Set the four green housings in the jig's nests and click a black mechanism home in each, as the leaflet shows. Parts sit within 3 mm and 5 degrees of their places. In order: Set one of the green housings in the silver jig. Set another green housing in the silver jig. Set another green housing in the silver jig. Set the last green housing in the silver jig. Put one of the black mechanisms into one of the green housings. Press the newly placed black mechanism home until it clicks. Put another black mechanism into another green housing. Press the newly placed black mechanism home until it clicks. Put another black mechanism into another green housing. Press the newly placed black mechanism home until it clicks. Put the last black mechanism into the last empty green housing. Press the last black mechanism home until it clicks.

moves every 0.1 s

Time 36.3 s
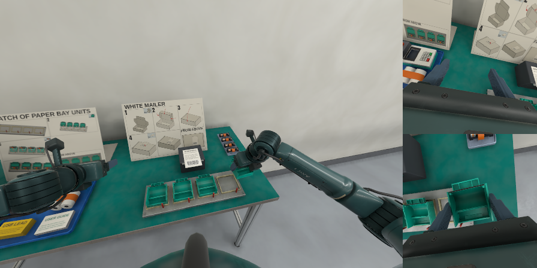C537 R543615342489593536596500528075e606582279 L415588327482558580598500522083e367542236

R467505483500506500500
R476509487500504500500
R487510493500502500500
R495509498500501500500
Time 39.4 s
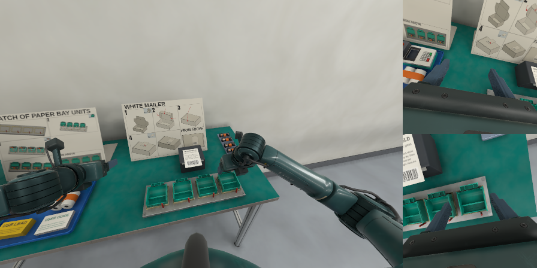C537 R532611336492593537598500521083e598584284 L415588327482558580598500522083e367542236

hold
hold
B496498504
B486492515
B476486527
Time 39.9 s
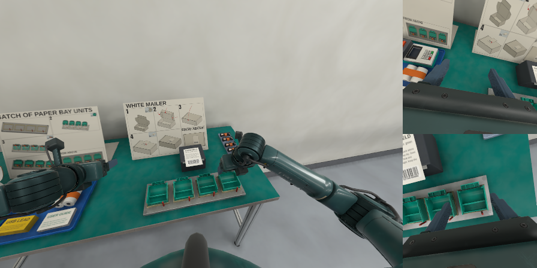C537 R531611335492593537598500522083e599584283 L415589325481558579597500523083e368542233

B473483531
B480488523
B493495509
B500498503
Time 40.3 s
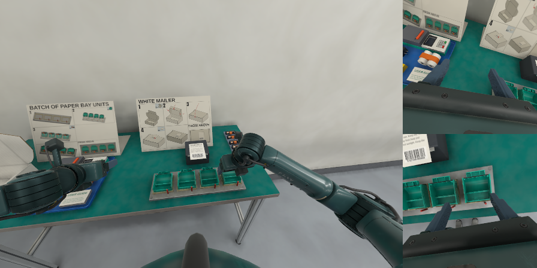C536 R529613338492592537598500521083e595587286 L412590329482557580598500521083e364545240

R499501502 B500496505
B498493511
B496489516
B495486520
